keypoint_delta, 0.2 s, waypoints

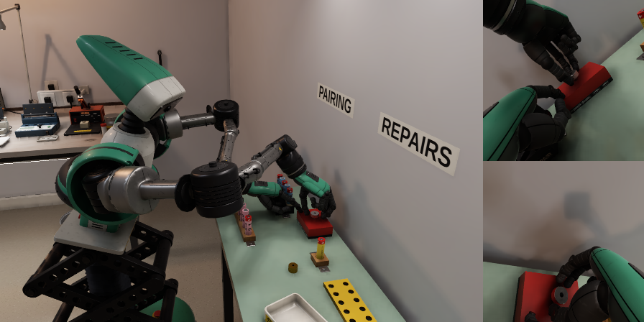R 209 548 917, 1 100 -2, 96 -1 -27, 31, tips 15 24 124, 23 69 125, 6 69 126, -10 40 66, -22 39 59. L 114 587 964, 41 91 -1, -91 41 -2, 0, tips 33 -78 95, 29 -110 122, 5 -40 64, -10 -38 59, -22 -38 54. Base. Camera 1402, 0 39 92, 100 1 0

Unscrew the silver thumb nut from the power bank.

R501502500494499500503500497t500500500i500500500m500500500r500500500l500500500 L503506500493501502493502501t500500500i499511503m500499500r500500500l500500500 B500500500
